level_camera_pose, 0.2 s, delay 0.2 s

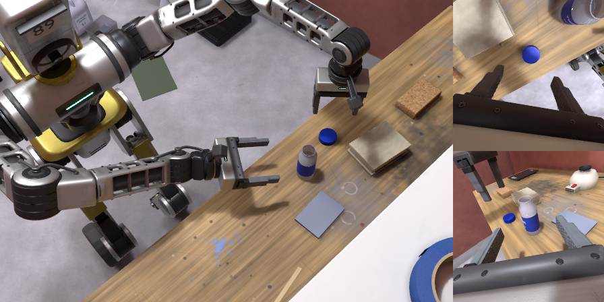R 38 905 528, 95 24 18, 19 0 -98, 90. L 203 889 654, 0 100 1, -100 0 9, 82. Camera 1006, -5 85 52, 100 6 0
R509726382595524518519500402090 L551722414500600501400500509082

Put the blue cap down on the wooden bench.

done
